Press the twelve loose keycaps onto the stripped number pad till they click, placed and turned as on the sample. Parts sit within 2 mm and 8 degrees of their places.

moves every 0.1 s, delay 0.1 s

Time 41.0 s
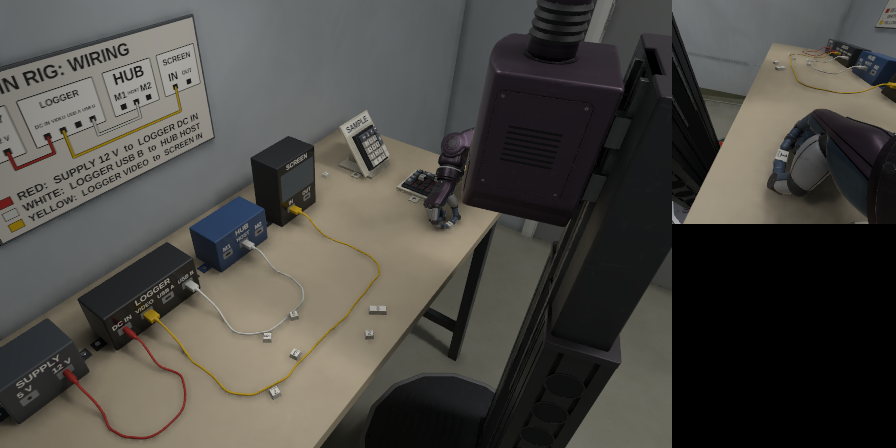C539 R573682473529586457417500444008t514521590i516547592m506536562r492534555l482533550e632611490

Rt500502500i500499499
Ri500500499m500500499r500500499l500500499
hold
hold
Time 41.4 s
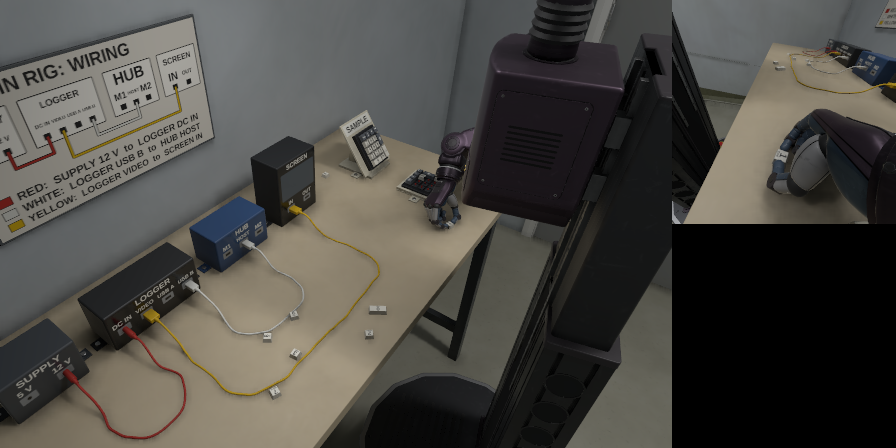C539 R573682473529586457417500444008t515522591i515547592m506536561r492534554l482533549e632611490

Rm500500499r500500499
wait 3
R498489499
R498478501
R496469512500496500500
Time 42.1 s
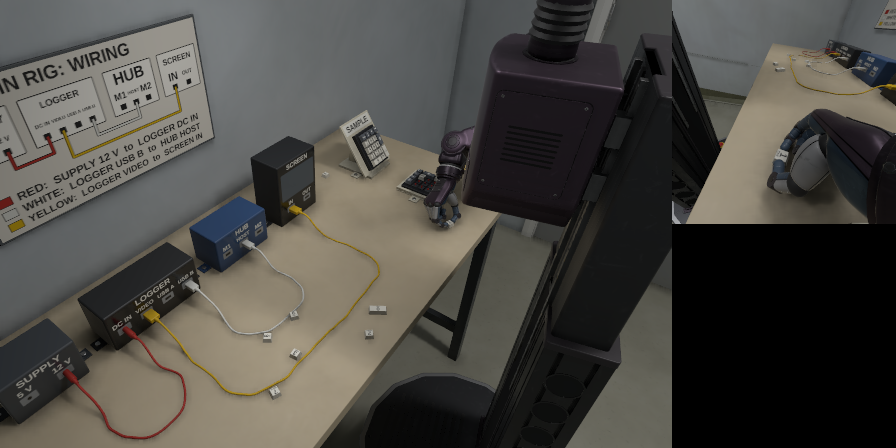C539 R573679473529586457417500444008t514522591i515547592m506536561r492534554l482533549e632610490

R493468524500492500500e490475526
R489476537500488500500e473472539
R487488545500487500500e461474542
R487496545500487499500e460483534
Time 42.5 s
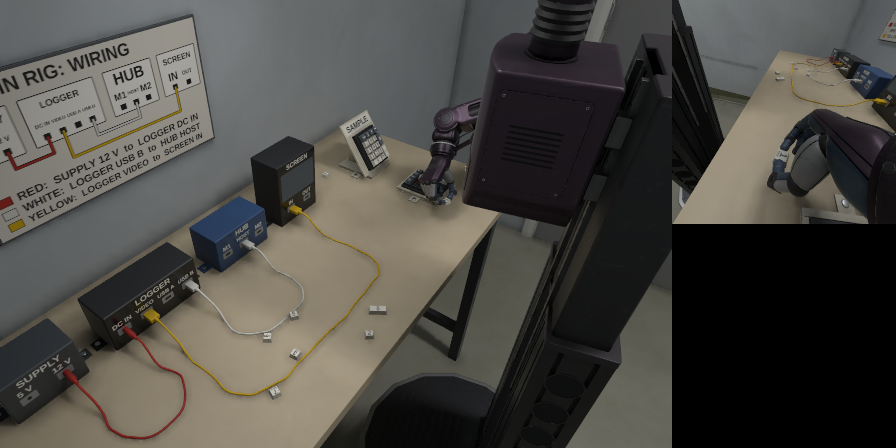C539 R570669486534586462425500433007t514522591i515547592m506536561r492534554l482533549e625599504

R489498540500488500500e465492523
R492499531500490500500e473500514
R494500525500492500500e479504508
R495503520500494500500e482506505
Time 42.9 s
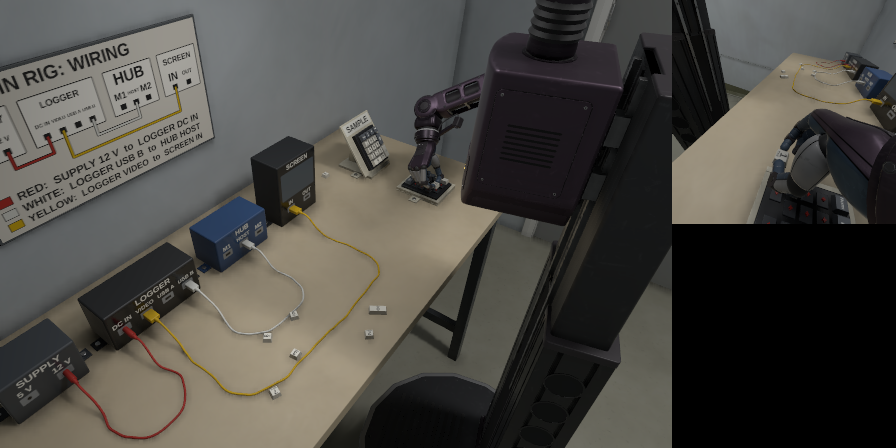C539 R567669498539586466435500424007t514522591i515547592m506536561r492534554l482533549e615597510

R495506515501495500500e483504505
R496510510e485504504
R497512506501498500500e487505503
R499509503500499500500e492504501
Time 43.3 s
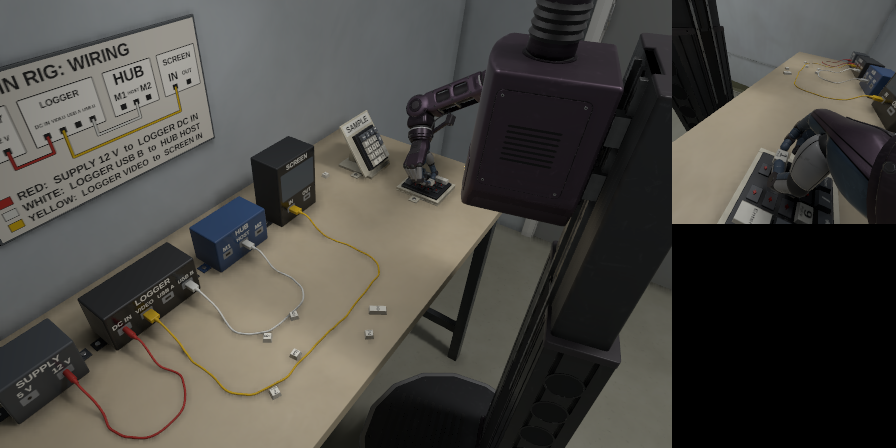C539 R565672505541586468439500421007t514522591i515547592m506536561r492534554l482533549e607599512

hold
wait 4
R500499499
hold
hold
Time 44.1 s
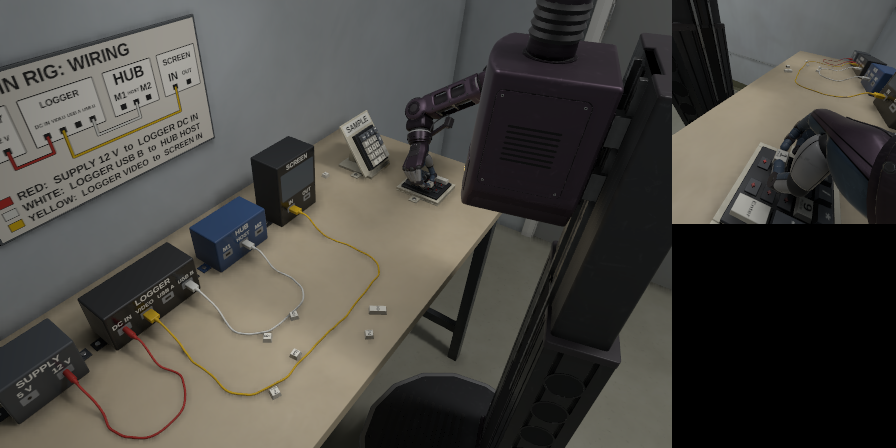C539 R566673505541586469440500420007t514522591i515547592m506536561r492534554l482533549e606599512

hold
R498503497500502500500
R497506495500503500500
R497508496e497503499
R498507498e496501500
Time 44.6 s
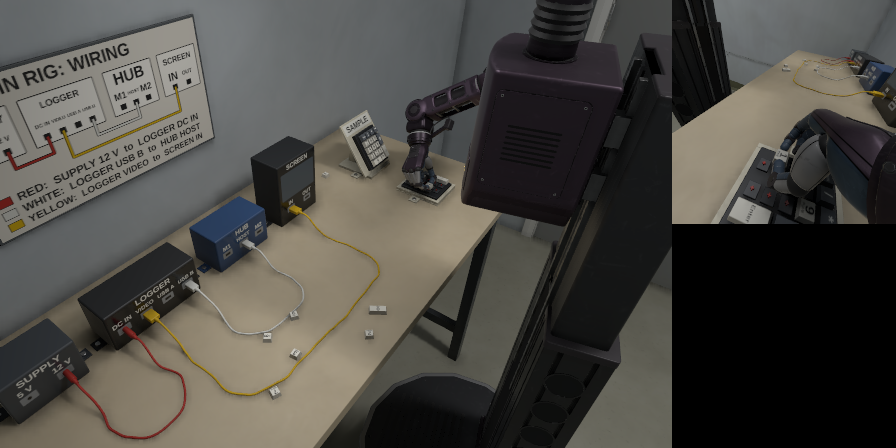C539 R565674504540586468438500422007t514522591i515547592m506536561r492534554l482533549e607600512

R499504499
R499501498500501500500
Ri500499500
Rt500499500i500501500
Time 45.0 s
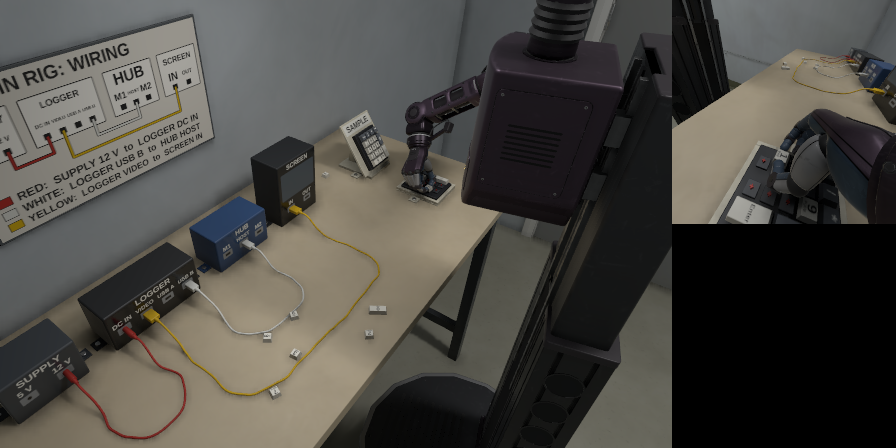C539 R565676504540586467437500423008t514522591i516547592m506536560r492534554l482533549e606600512

Rt500497500i500504500
Rt499494501i499506500
Rt499492500i499512500m500500501r500500501l500500501
hold
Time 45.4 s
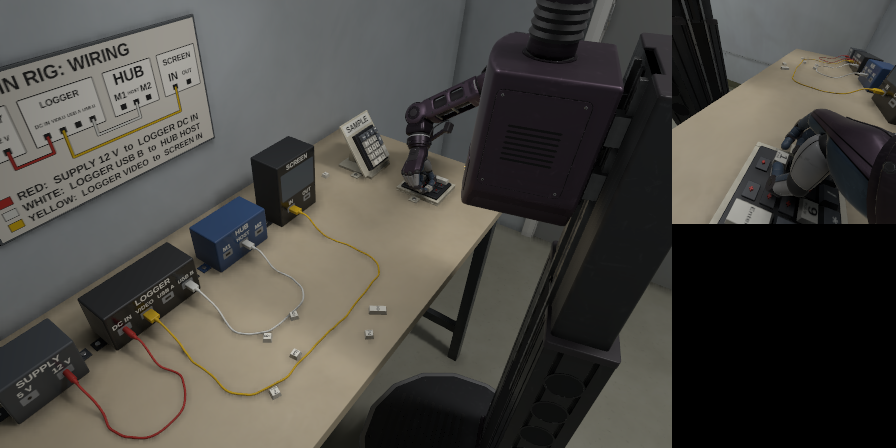C539 R565676504540586467437500423016t514517591i515554592m506536561r492534554l482533549e606600512

Rt498495499i499506499
R500499501t498495499m499500501r500500501
R501492501501500499500
R502486503502500498500t499495500e501482507
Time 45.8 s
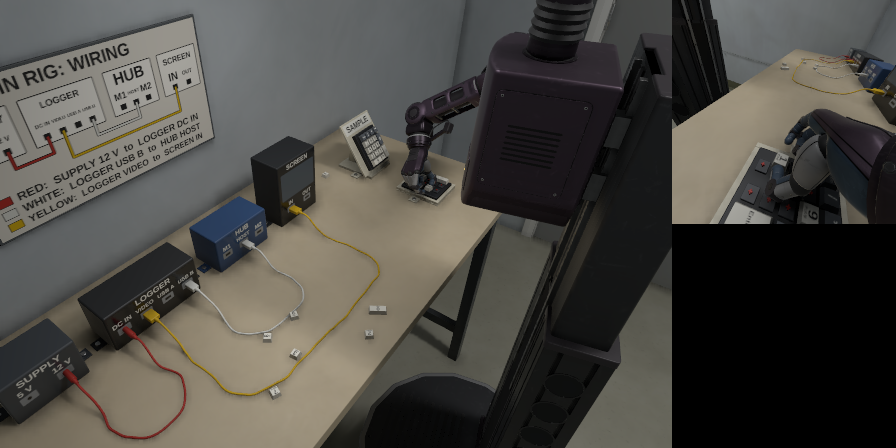C539 R564675503540586467437500423020t513515590i514560591m505536562r492534555l482533550e606600512

R505487506505500497500
R506493507507500495500t501502500
R507498507507500494500t502508500
R506499506506500495500
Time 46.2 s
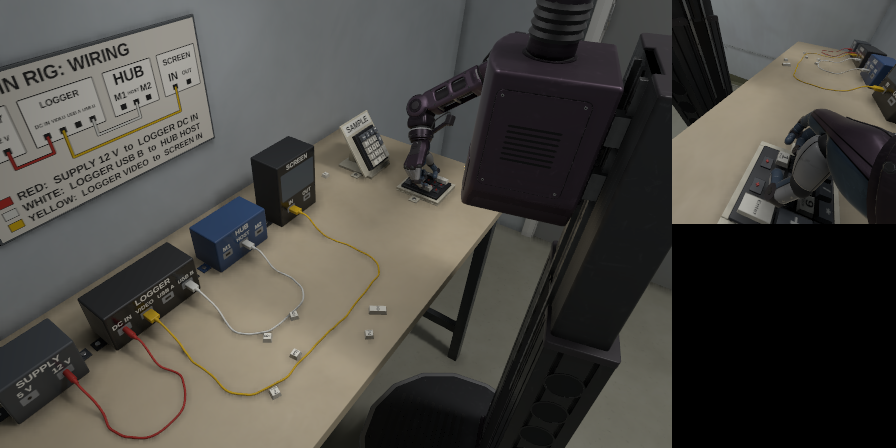C539 R567672506544585473437508423023t513513590i514560591m505536562r492534555l482533550e606594514

R503499504504500497500
Rt500502500
R500499500
hold
